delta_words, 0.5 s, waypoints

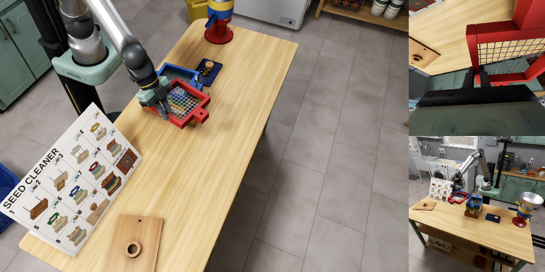R -115 812 655, 39 87 -30, 61 0 79, 12. Base. Camera 1052, 1 82 57, 100 -1 0

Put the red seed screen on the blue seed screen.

R left 15 up 24 away 166 ccw 16 close 12
